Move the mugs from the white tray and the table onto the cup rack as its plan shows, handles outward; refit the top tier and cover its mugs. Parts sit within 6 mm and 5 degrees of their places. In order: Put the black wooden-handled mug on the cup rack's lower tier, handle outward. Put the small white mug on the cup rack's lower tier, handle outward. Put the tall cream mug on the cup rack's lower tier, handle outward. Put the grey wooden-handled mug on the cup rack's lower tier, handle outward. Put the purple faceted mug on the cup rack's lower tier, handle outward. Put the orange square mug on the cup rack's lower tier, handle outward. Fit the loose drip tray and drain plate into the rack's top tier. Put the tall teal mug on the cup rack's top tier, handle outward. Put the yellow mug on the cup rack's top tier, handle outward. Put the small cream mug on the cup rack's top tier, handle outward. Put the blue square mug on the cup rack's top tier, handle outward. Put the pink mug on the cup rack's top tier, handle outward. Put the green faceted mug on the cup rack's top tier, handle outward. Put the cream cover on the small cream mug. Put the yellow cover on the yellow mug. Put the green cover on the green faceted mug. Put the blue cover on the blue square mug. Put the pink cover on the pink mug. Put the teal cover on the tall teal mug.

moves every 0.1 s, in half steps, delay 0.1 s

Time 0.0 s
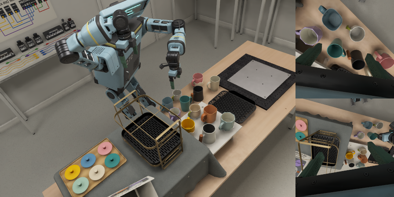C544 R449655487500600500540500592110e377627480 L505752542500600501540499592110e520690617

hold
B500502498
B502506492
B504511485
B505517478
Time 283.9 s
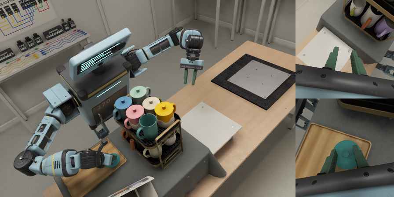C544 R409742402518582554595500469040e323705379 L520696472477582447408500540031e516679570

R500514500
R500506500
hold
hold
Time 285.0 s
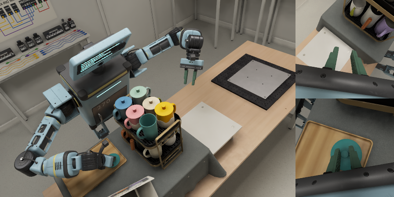C544 R409745402518582554595500469018e323706380 L520696472477582447408500540031e516679570

hold
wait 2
R500494500
R500484500
R501464496
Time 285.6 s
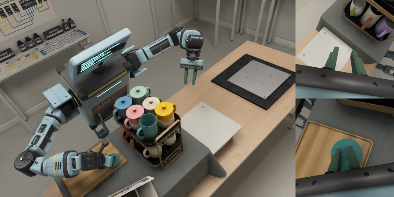C544 R409744402518582554595500468017e323706380 L520696472477582447408500540031e516679570

R502444491500504500500
R505422483500510500500
R508406470500514500500e507462495
R515396459500522500500e512456495
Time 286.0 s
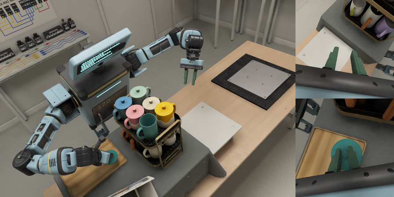C544 R410728398522582553593500463017e324700379 L520696472477582447408500540031e516680570

R522390458500530500500e517458496
R533390463500538500500e521456497
R547394472500546500500
R560396481499552501500
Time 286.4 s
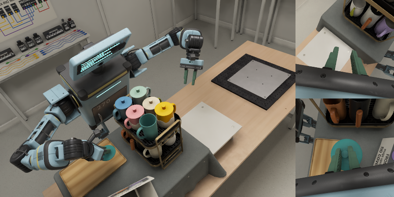C544 R415706391533582547582500442017e327693378 L520696472477582447408500540031e516679570

R570396490499558501500
R576394493499562499500
R575394494499562499500e550428510
R573394493499562499500e558418519
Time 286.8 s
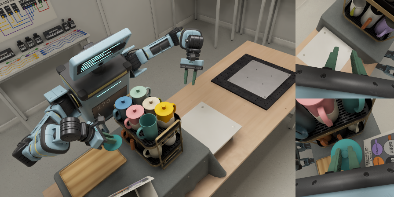C544 R430684389549582529550501413017e337681378 L520696472477582448408500540031e516679570

R572396494500562500500
R575410500500554500500
R580418510499542499500
R584444524
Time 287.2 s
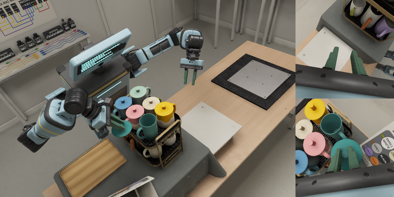C544 R447662388556582507510502401017e351664384 L520696472477582448408500540031e516680570

R587466537499500499500
R582496543500486500500
R572518543500480500500
R548532530500482500500
